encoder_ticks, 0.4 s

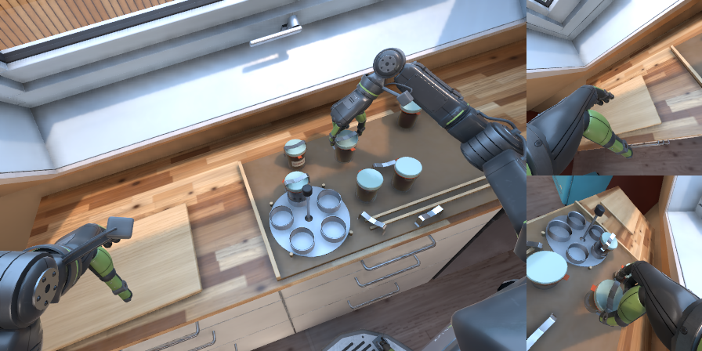R joints 73 44 -44 69 93 -93 -54, 561 -282 144, 5 -4 -100, 25 97 -3, 48, tips 15 3 124, 15 88 126, 7 45 63, -10 42 56, -22 42 51. L joints 106 67 -66 104 83 -96 35, 464 336 306, 0 0 -100, -100 0 0, 96, tips 15 12 123, 21 -106 124, 4 -106 125, -13 -107 122, -28 -104 102. Torso joints 434. Base. Camera 149 156 720, 60 -23 -77, -53 -84 -16
2878,2547,1546,2839,3108,986,1430,48,15,3,124,15,88,126,7,45,63,-10,42,56,-22,42,51,3258,2805,1294,3229,2995,951,2448,96,15,12,123,21,-106,124,4,-106,125,-13,-107,122,-28,-104,102,434,0,0,2048

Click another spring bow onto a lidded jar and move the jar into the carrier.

3003,2498,1555,2790,3109,891,1491,33,17,36,121,17,58,122,7,45,63,-10,42,57,-21,42,50,3258,2806,1294,3229,2995,951,2448,96,15,12,123,21,-106,124,4,-106,125,-13,-107,122,-28,-104,102,434,0,0,2048
